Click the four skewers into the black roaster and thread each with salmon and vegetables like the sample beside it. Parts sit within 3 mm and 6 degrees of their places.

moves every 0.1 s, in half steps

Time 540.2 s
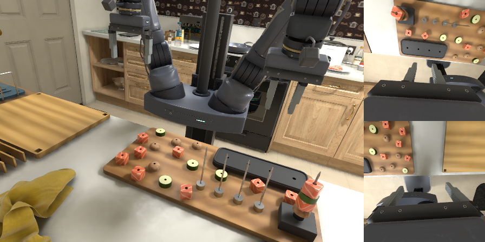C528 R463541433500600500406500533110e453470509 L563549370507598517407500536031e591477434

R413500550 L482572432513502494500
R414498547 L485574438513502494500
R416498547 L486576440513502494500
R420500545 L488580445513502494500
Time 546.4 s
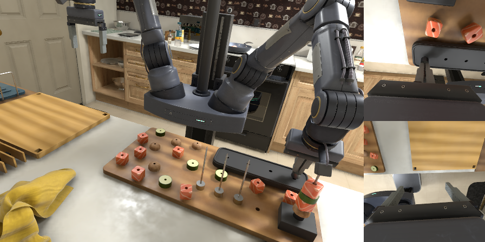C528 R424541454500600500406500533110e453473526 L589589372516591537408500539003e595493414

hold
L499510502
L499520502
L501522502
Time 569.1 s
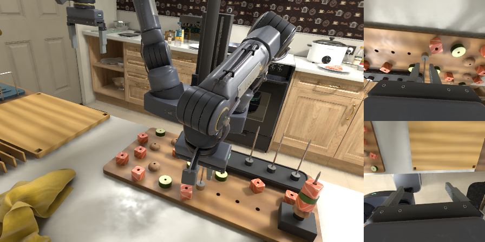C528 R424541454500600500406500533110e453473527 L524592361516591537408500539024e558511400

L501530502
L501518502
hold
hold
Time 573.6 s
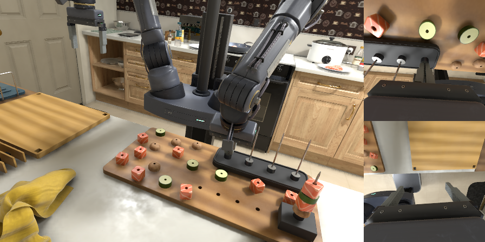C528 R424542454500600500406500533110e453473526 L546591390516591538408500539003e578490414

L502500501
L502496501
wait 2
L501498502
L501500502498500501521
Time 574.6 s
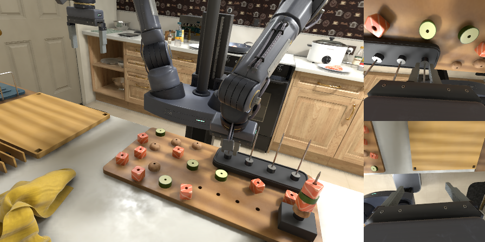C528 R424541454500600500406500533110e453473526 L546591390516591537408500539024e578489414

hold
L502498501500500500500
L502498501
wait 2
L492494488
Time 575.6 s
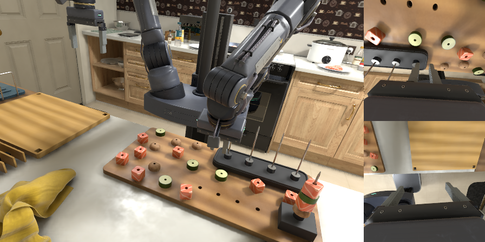C528 R424541454500600500406500533110e453473526 L535587386516591537408500539024e573491412

L422490559
L440506577
L462520583
L488522562
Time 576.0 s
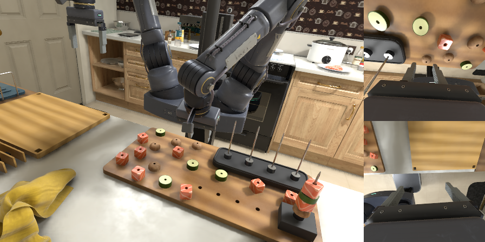C528 R424541454500600500406500533110e452473526 L524589402516591537408500539043e567489415

L503516537
L505510517
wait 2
L502498499
L502500499
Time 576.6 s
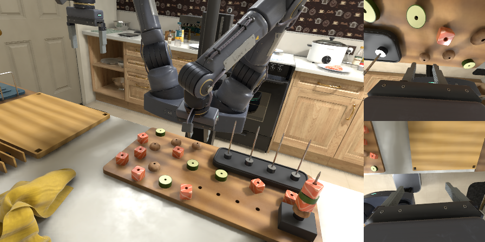C528 R424541454500600500406500533110e453473526 L524591405516591537408500539043e567488416

L502508501
L502518501
L502528501
L502530501500500500497
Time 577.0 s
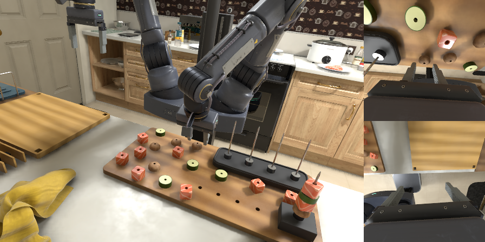C528 R424541454500600500406500533110e453473526 L524595405516591537408500539043e565490414

L502524501
L502516501500500500496
hold
L502500499498500501497
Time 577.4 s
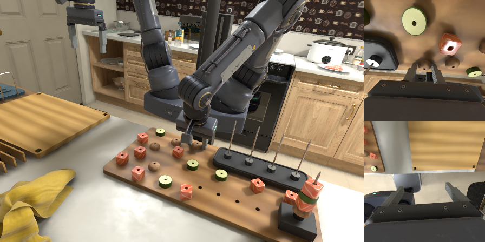C528 R424541454500600500406500533110e453473526 L524599405516591538408500539039e564492413

hold
L501500502500500500497
hold
hold
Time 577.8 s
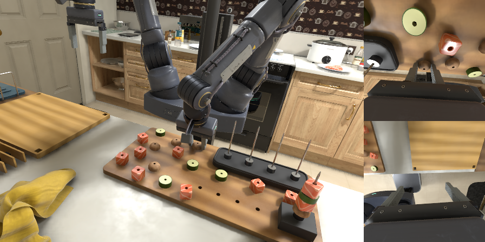C528 R424541454500600500406500533110e453473526 L524599405516591537408500539033e564492413

hold
L501500502501500502497
L501500502501500502496
L502500501500500500509
L502500501500500500497
L502500501500500500496
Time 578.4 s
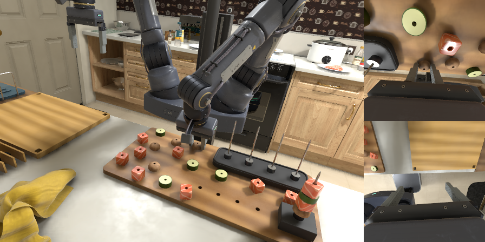C528 R424541454500600500406500533110e453473526 L524599405516591538408500539031e564492413

L502500501500500500509
hold
hold
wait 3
L502482501
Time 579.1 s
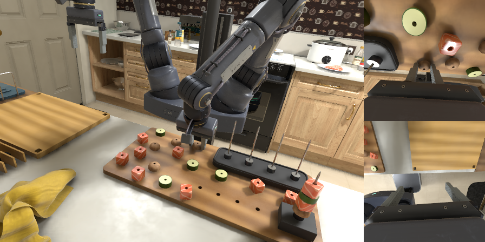C528 R424541454500600500406500533110e452473526 L524599405516591538408500539032e564492412

L502458501
L506428500
L511406497e536466535
L519396492e541466538
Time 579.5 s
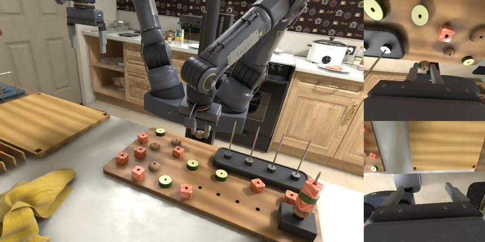C528 R424541454500600500406500533110e453473526 L525585405516591537408500539032e570486418

L529394487
L544398478
L556410472500500500500
L572430463
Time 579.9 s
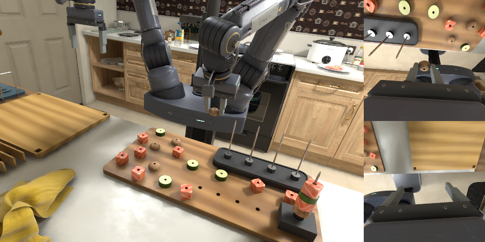C528 R424541454500600500406500533110e453473526 L534563400515592537408500539032e579479427

L587446457
L594468452
L599484449
L599498449
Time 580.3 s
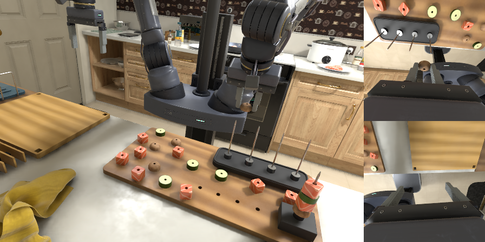C528 R424541454500600500406500533110e453473526 L554555390515591538408499539032e586479430

L597504449
L599508449
L597512449
L590514454
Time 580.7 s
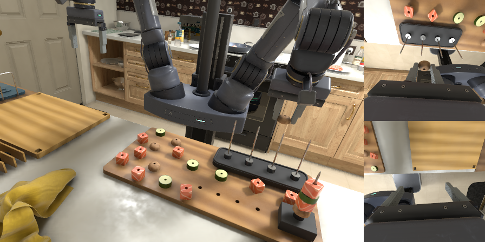C528 R424541454500600500406500533110e453473526 L575557378515591538408499539032e591481427

L581516458
L558514472
L533514484
L513508494
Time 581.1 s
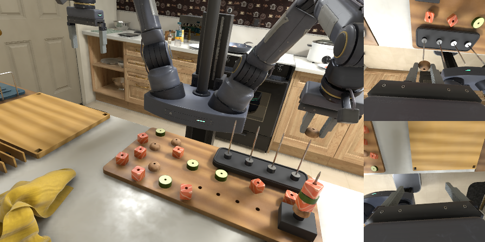C528 R424541454500600500406500533110e453473526 L588560371515591538408500539032e593485423

hold
L501498502
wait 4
L499498504
hold
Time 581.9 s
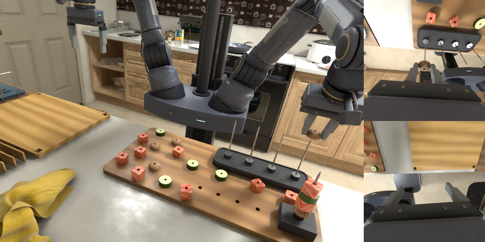C528 R424541454500600500406500533110e453473526 L589561371516591537408500539032e593485423

hold
hold
L500506500
L500516500500502500500
L501524502
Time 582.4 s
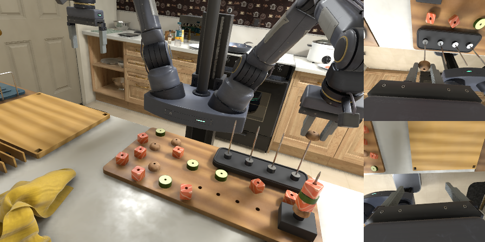C528 R424541454500600500406500533110e453473526 L588562371516591537408500539032e593485422

L501532502
L501548502
L501562502
L501570502
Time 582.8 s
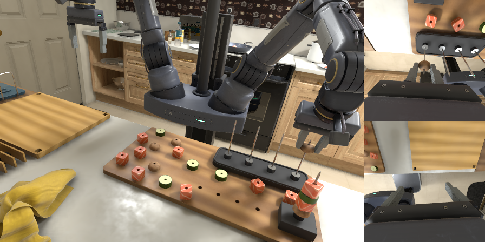C528 R424541454500600500406500533110e453473526 L589573371516591538408500540032e593488419

L501574502
L501568502
L501556502
L501538502e506516486
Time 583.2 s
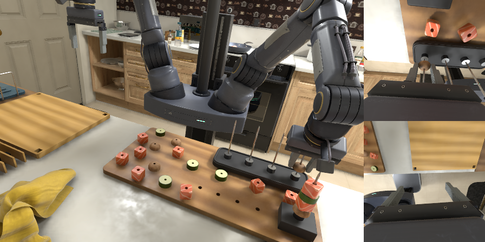C528 R424541454500600500406500533110e453473526 L589587371516591538408500540032e593492414

L501526502498500501511
hold
hold
hold
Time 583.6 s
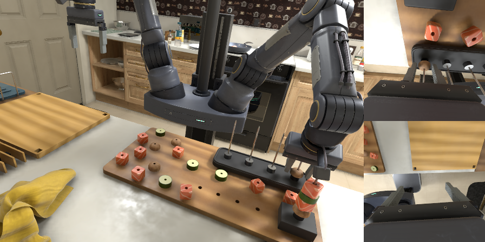C528 R424541454500600500406500533110e453473526 L589591371516592537408500540043e594494413

hold
hold
L495490489
L489482476
L482478470
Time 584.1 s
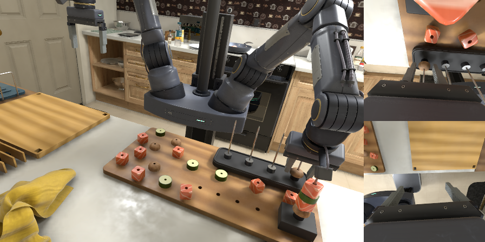C528 R424541454500600500406500533110e453473526 L587589368516592537408500540043e593494412

L477478473
L458482494
L434488516
L415492530
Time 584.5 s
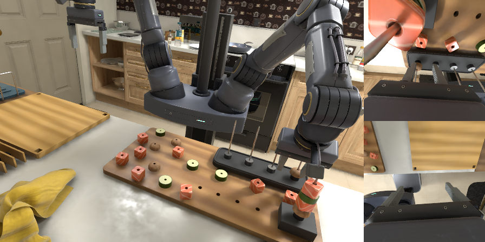C528 R424541454500600500406500533110e453473526 L578585366516592537408500540043e589495411

L402494540
L401496545
L403498546
L401498547
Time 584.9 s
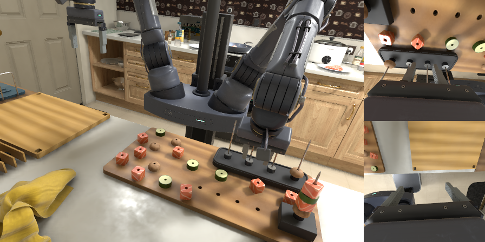C528 R424541454500600500406500533110e453473526 L557585375516592537408500540043e581492412

L401498547
L400500549
L404500550502498499500
L407500551
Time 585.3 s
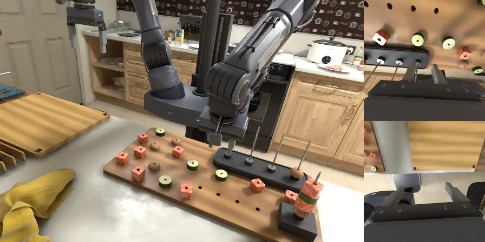C528 R424541454500600500406500533110e453473526 L535585385516591537408500539043e571491413

L404504554e456506499
L409506557e456508499
L412510560
L425516563
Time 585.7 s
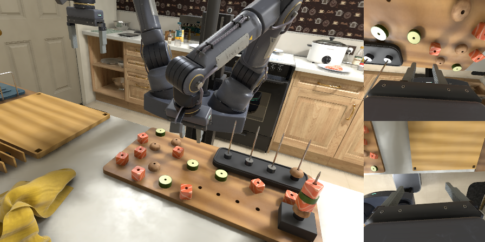C528 R424541454500600500406500533110e453473526 L515586397516591538408501539043e561492413

L443520561
L471520549
L493514531
L501508516
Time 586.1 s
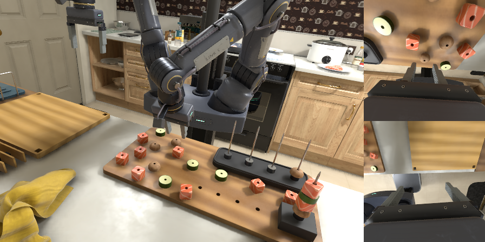C528 R424541454500600500406500533110e453473526 L507591407516591538408501539043e555493414

hold
L502500501
hold
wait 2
L504498499
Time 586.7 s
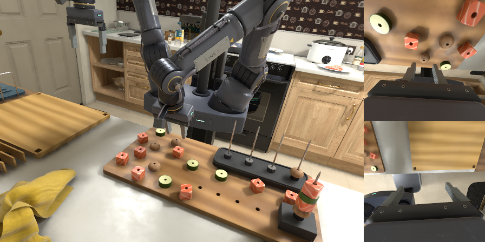C528 R424541454500600500406500533110e453473526 L507591408516591538408500539043e555492414

hold
hold
hold
L502508501
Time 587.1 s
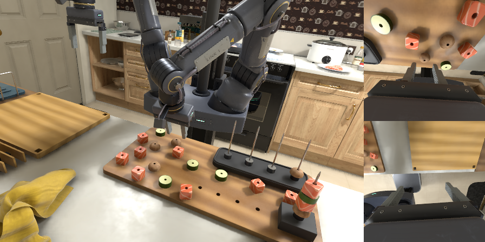C528 R424541454500600500406500533110e453473526 L507591408516591538408500539043e555492414

L505518503
L505528503
L502532501498500501497
L500526500498500501496
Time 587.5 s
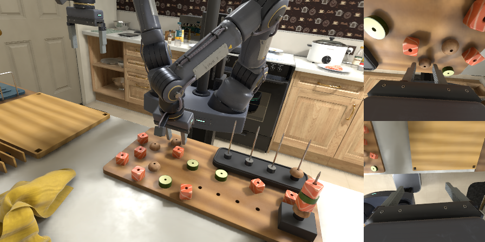C528 R424541454500600500406500533110e453473526 L507597408516591537408500539043e554495412

L501514502
hold
L502500501500500500497
hold
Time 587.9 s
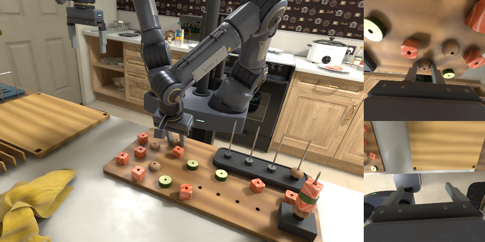C528 R424541454500600500406500533110e453473526 L507599408516591537408500539036e553496412

L502498499500500500497
hold
L502498501500500500497
hold
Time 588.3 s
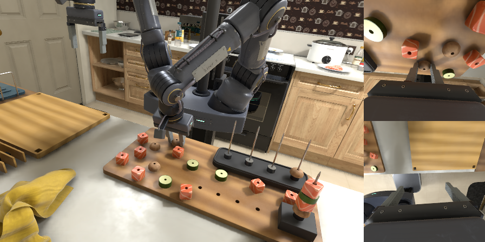C528 R424541454500600500406500533110e453473526 L507599408516591537408501539031e553496412

hold
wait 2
L501486491501500502500
L506472477
L525454459
